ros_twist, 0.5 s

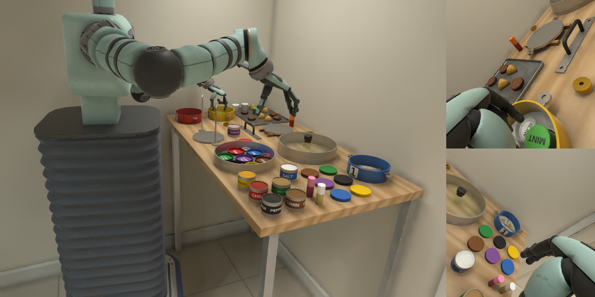R 475 -314 247, 0 0 -100, 100 0 0, 81, tips 13 -10 103, 18 89 104, 3 90 105. L 451 401 58, -1 -8 -100, -99 12 0, 28, tips 13 -11 104, 12 -67 105, 5 -37 62. Base. Camera 160 -1158 503, 18 91 -38, 98 -19 3

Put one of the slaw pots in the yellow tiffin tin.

right_twist: {linear: {x: 0.000, y: 0.000, z: 0.000}, angular: {x: 0.00, y: 0.00, z: 0.00}}
right_gripper: {position: 0.081}
right_thumb: {thumb_x: 0.000, thumb_y: 0.000, thumb_z: 0.000}
right_index: {index_x: 0.000, index_y: 0.000, index_z: 0.000}
right_middle: {middle_x: 0.000, middle_y: 0.000, middle_z: 0.000}
left_twist: {linear: {x: 0.069, y: 0.076, z: 0.069}, angular: {x: 0.10, y: 0.01, z: 0.56}}
left_gripper: {position: 0.028}
left_thumb: {thumb_x: 0.000, thumb_y: 0.000, thumb_z: 0.000}
left_index: {index_x: 0.000, index_y: 0.000, index_z: 0.000}
left_middle: {middle_x: 0.000, middle_y: 0.000, middle_z: 0.000}
cmd_vel: {linear: {x: 0.000, y: 0.000}, angular: {z: 0.000}}
